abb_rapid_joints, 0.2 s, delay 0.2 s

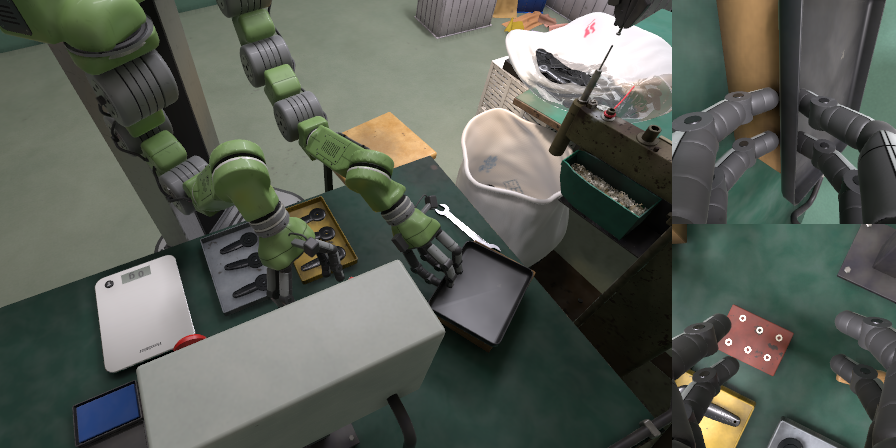R joints 24 -32 87 83 56 -138 138, 477 -359 133, 48 -15 -86, -31 -95 0, 74, tips 18 -45 147, 18 45 147, -18 45 147, -18 -45 147. L joints -40 32 27 52 140 76 2, 690 -212 75, 73 -23 -64, 61 -19 77, 9, tips 18 12 146, 18 -12 147, -18 -12 146, -18 13 147. Torso joints 391. Camera 647 -674 795, -23 56 -80, 94 35 -2
T_ROB_R: MoveAbsJ [24.0,-31.8,87.2,82.7,55.8,-138.0,138.5], vmax, fine, tool0;
T_ROB_R: g_MoveTo 73.9;
T_ROB_R: Set_thumb [18.4,-45.2,146.8];
T_ROB_R: Set_index [18.4,44.7,146.8];
T_ROB_R: Set_middle [-18.4,44.7,146.8];
T_ROB_R: Set_ring [-18.4,-44.7,146.8];
T_ROB_L: MoveAbsJ [-39.5,32.3,27.1,51.6,140.2,75.5,2.0], vmax, fine, tool0;
T_ROB_L: g_MoveTo 8.5;
T_ROB_L: Set_thumb [18.4,12.4,146.5];
T_ROB_L: Set_index [18.4,-12.2,146.5];
T_ROB_L: Set_middle [-18.4,-11.7,146.4];
T_ROB_L: Set_ring [-18.4,13.0,146.9];
Set_torso [391.2];

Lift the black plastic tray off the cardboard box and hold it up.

T_ROB_R: g_MoveTo 73.8;
T_ROB_R: Set_thumb [18.4,-45.2,146.6];
T_ROB_R: Set_index [18.4,45.7,146.8];
T_ROB_R: Set_middle [-18.4,45.7,146.8];
T_ROB_R: Set_ring [-18.4,-45.7,146.8];
T_ROB_L: MoveAbsJ [-39.3,32.4,29.8,52.5,139.1,79.9,-0.9], vmax, fine, tool0;
T_ROB_L: g_MoveTo 0.0;
T_ROB_L: Set_thumb [18.4,6.8,144.4];
T_ROB_L: Set_index [18.4,-3.0,143.0];
T_ROB_L: Set_middle [-18.4,-2.8,143.3];
T_ROB_L: Set_ring [-18.4,4.8,143.4];
